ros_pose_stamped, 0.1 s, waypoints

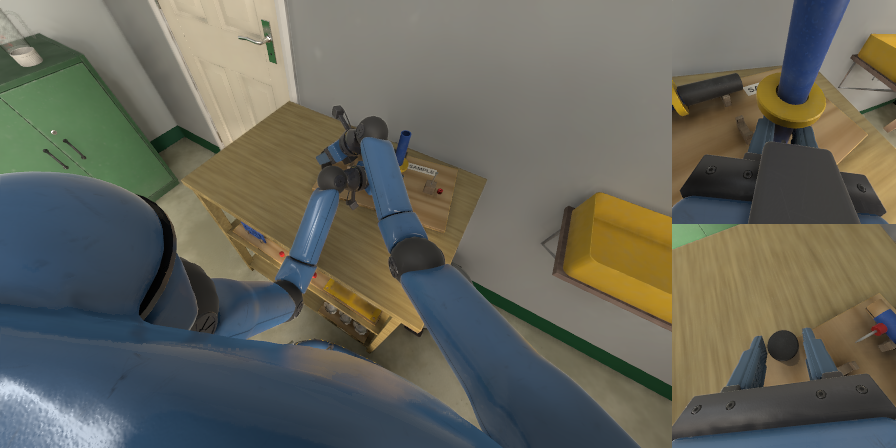R 645 299 908, 23 66 -71, 94 -33 0, 46. L 656 79 898, 72 -60 -34, -64 -77 0, 25. Base. Camera 95 28 1437, 51 22 -83, 40 -92 0
right_pose: {position: {x: 0.6450, y: 0.2993, z: 0.9079}, orientation: {x: -0.755, y: -0.535, z: -0.310, w: 0.220}}
right_gripper: {position: 0.0463}
left_pose: {position: {x: 0.6563, y: 0.0790, z: 0.8976}, orientation: {x: 0.770, y: -0.278, z: 0.540, w: 0.195}}
left_gripper: {position: 0.0250}
base: {forward: 0.0000, left: 0.0000, turn_left: 0.000}

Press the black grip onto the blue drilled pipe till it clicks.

right_pose: {position: {x: 0.6453, y: 0.3015, z: 0.9039}, orientation: {x: -0.754, y: -0.533, z: -0.314, w: 0.223}}
right_gripper: {position: 0.0213}
left_pose: {position: {x: 0.6564, y: 0.0793, z: 0.8974}, orientation: {x: 0.772, y: -0.275, z: 0.539, w: 0.193}}
left_gripper: {position: 0.0119}
base: {forward: 0.0002, left: 0.0002, turn_left: -0.001}
